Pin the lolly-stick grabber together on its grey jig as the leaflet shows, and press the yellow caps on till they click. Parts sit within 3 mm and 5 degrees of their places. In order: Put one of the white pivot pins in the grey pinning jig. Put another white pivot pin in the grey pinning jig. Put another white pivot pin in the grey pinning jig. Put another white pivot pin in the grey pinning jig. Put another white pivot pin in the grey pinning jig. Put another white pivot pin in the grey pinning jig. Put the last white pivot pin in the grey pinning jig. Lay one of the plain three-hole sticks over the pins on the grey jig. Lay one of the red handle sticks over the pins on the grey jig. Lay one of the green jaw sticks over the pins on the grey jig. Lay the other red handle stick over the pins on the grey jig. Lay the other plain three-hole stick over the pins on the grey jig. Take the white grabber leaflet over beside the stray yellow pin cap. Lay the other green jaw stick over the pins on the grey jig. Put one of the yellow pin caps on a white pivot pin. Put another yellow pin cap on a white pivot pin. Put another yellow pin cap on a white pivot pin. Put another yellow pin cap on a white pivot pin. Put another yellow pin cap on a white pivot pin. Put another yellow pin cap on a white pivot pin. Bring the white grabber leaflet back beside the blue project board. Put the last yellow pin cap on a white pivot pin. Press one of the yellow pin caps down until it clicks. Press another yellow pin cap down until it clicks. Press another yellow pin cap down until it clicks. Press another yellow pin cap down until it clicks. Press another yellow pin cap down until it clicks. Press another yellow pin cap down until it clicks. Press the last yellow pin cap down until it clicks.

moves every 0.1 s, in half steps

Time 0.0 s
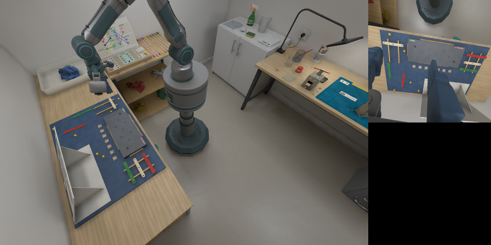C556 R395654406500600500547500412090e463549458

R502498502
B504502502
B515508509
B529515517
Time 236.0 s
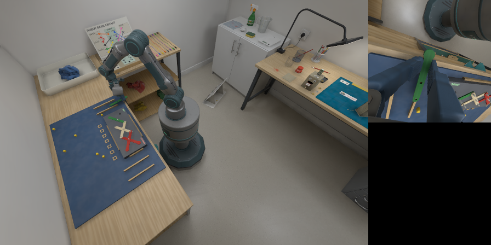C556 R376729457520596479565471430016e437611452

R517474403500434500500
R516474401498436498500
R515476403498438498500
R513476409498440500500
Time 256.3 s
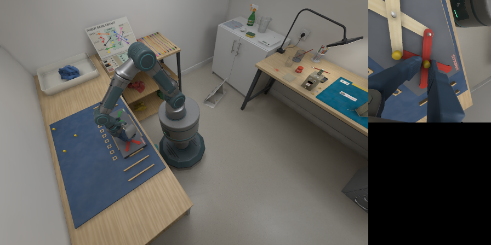C556 R409725367529596496594471485019e450608418

hold
hold
hold
hold
R502486502
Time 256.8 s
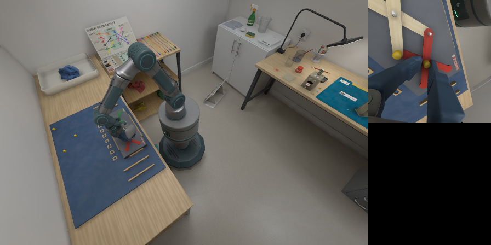C556 R409725367529596496594471485019e450608418

R498472502500502500503
R484466504500504500503
R462472505500508500500
R430484508500518500500
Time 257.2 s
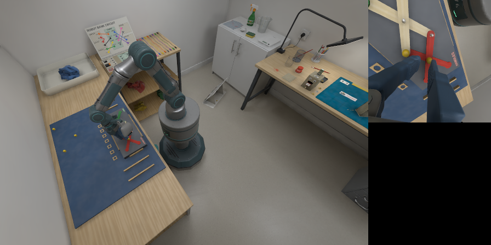C556 R403719368529596495594471481022e451607419

R405494511500530500500
R391500513500536500500
R387502514498536500500
R387504512498536502500
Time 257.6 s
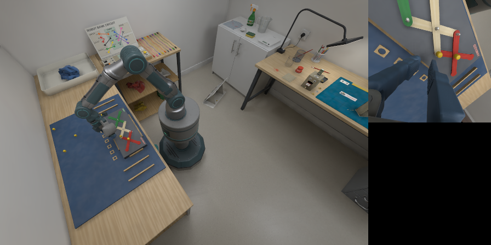C556 R384720370528595488587470462022e439612418

R385506512500534502500
R385506512500534502500
R385504512500534502500
R385504512500536502500
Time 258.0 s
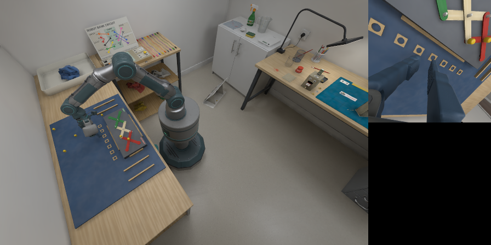C556 R357721373524595482573470439022e424620418

R385504512500536502500
R385504512500534502500
R385504512498534502500
R386504510499534504500
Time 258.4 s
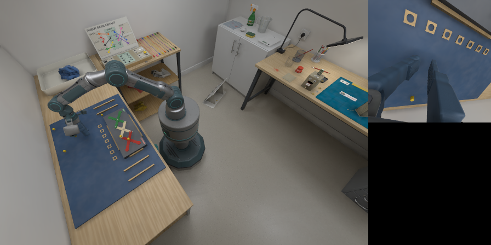C556 R333722376519595476556470423022e410632419

R390504509501534504500
R400504510500532502500
R412506508500530502500
R430506506498524502500
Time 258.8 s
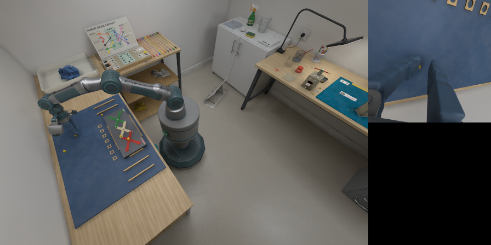C556 R313724378513596474538471412022e397647420

R450508503498516502500
R470510502500508502500
R484510500
R496504499
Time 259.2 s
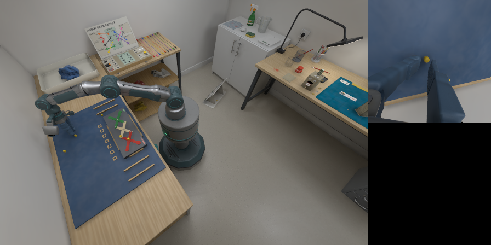C556 R307726379511596473534471411022e392656420

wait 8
R504496499
hold
hold
hold
hold
hold
hold
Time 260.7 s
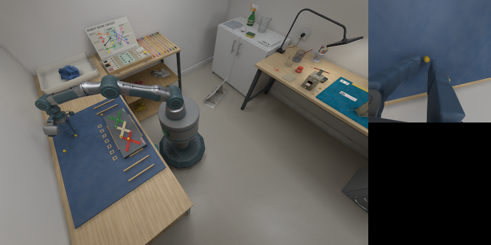C556 R307726379511596473534471411022e392656420

R506506497
R507518493
R509526491
R507526493
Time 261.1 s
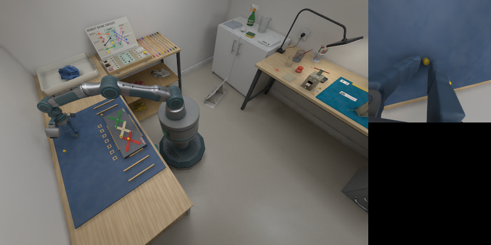C556 R308731377511596473534471411022e392656419

R505522495
R504518497
R504512499
R504508499
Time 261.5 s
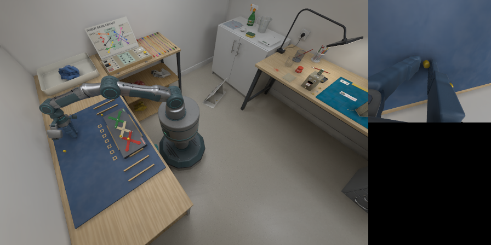C556 R308733377511596473534471411021e392657419

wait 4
R504504497
R504502497
R504500497
R504498499498500500489
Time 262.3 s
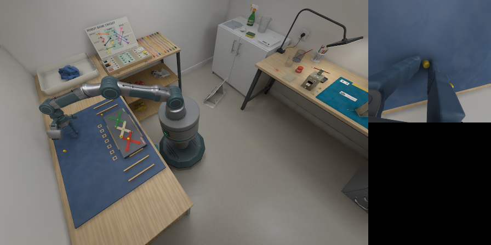C556 R308733377511596473534471410022e392657419

R504498499
R504498499
hold
R504496499500500500496
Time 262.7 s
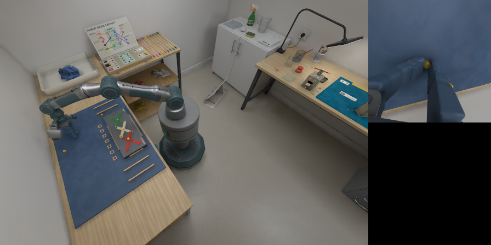C556 R308734377511596473534471411013e392656419

hold
hold
hold
R506486501
R516474502
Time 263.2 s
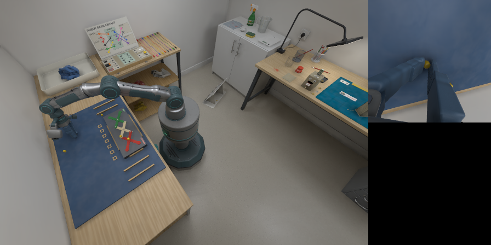C556 R308732377511596473534471411013e392656419

R546466508
R575468514
R600472520
R610478523
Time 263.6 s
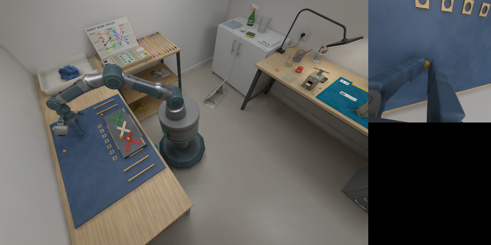C556 R324727380510596473534471411013e403639421

R616480522
R616480522
R616480522
R614482522
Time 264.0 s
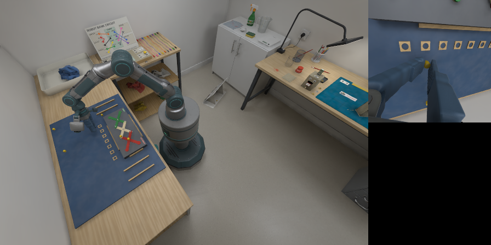C556 R347724384510596473534471411013e421621425

R614482522
R610482521
R602484520
R589486518
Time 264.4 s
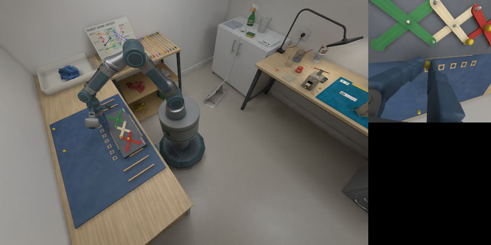C556 R366721388510596473534471411013e438611429

R571492514
R554498511
R535504505
R521506503
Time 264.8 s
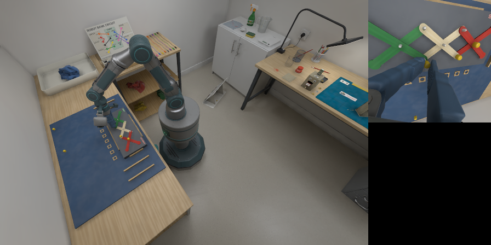C556 R378721390510596473534471411013e447607431

hold
R504500501
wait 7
R500498500
hold
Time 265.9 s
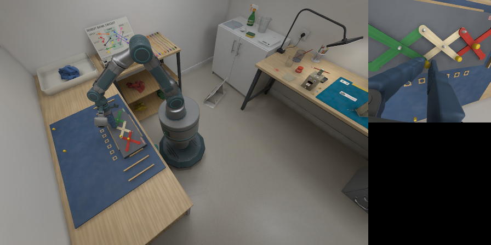C556 R378722390511596473534471411013e447607431

hold
hold
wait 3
R502506502
R500512502
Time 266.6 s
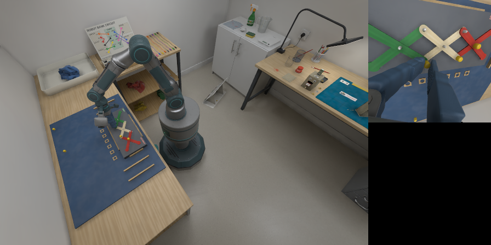C556 R378723391511596473534471411013e446607431

R500516502
R500512500
R502508500
R502504500
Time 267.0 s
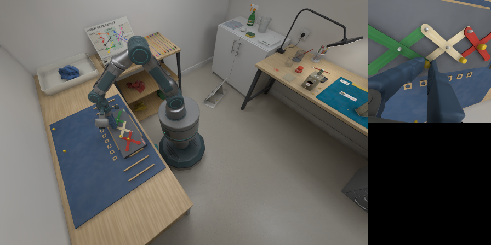C556 R378725391511596473534471411013e445608431

hold
R502500500
hold
hold
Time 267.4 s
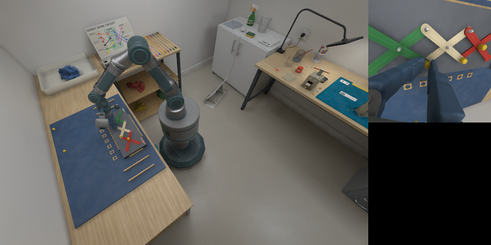C556 R378725391511596473534471411013e444608430

hold
R502498500500500500510
R502498500500500500506
hold
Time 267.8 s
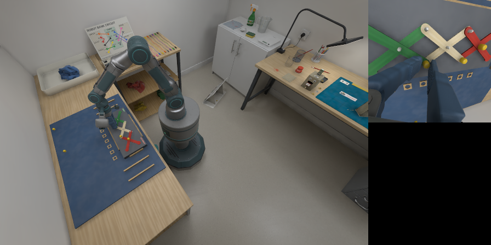C556 R378726390511596473534471411019e444608430

hold
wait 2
R502486502
R500474502500500500503
R493468509500502500500
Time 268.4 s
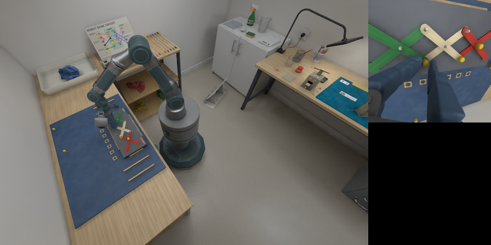C556 R378722391511596473534471411020e446607431

R482474519500508500500
R466482531500530500500
R453492539500556500500
R442502550500570502500
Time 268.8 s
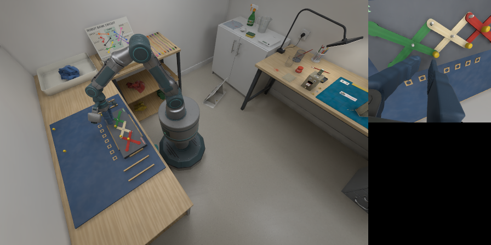C556 R370720397504596471509471405022e446607433

R433506558500574502500
R428508563500576502500
R426508565500576502500
R428508565500574502500
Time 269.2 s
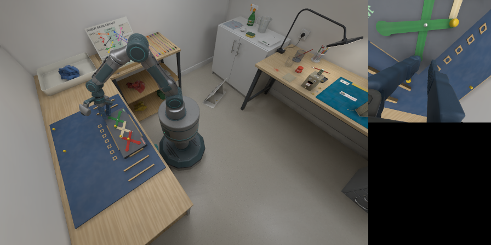C556 R355722410489596473459471414022e442608437

R432506560500572502500
R444508550502566502500
R457508540502556502500
R468506531502538502500
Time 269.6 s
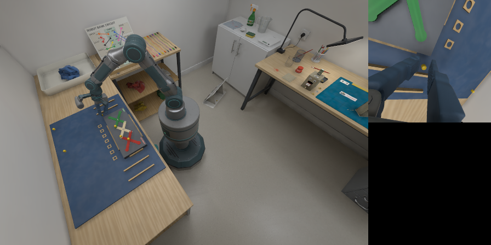C556 R344724420479596480426471439022e438610438

R475508524500522502500
R484510516500510502500
R491510509
hold
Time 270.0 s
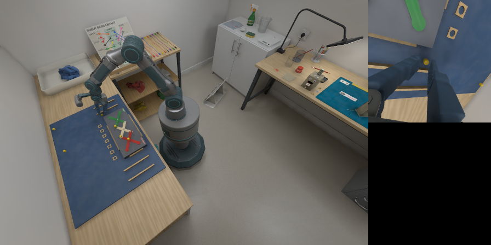C556 R340726423477596482422471444022e435611439

hold
hold
hold
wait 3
R499506496
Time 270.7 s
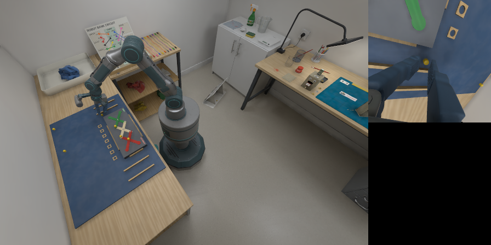C556 R340727423477596482423471444022e434611439

R497516494
R495524493
R495524495
R497520496
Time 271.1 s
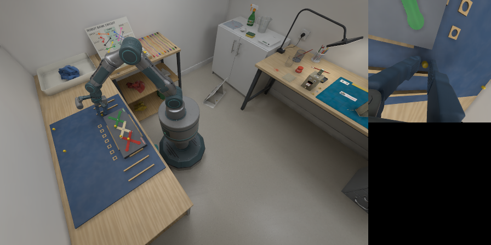C556 R339731422477596482423471444022e431613438

R500516500
R502510500
R504506499
hold
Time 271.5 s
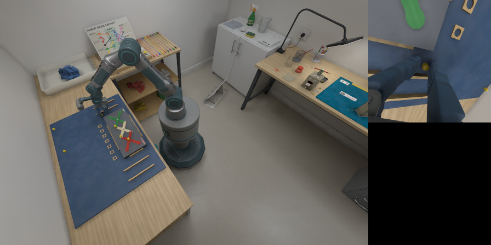C556 R339733422477596482423471444021e430614438

hold
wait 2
R502504500500500502489
hold
hold
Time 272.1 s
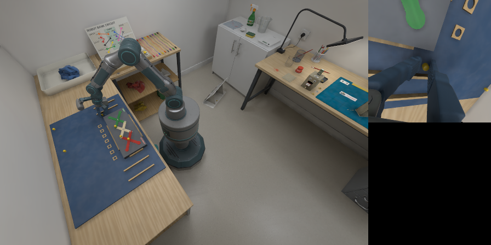C556 R339734422476596483423471444014e429614438

hold
hold
R502500500500500500496
hold
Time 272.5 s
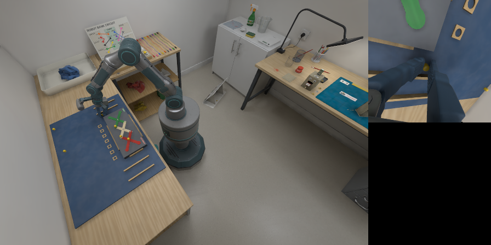C556 R339734422476596483423471444013e430614438

hold
R504490499
R508476497
R527458488
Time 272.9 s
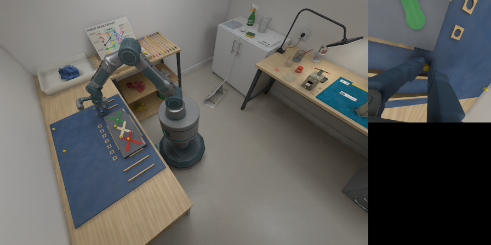C556 R339732422476596483423471444013e431613438

R552448479
R576454469
R589466461
R595474458
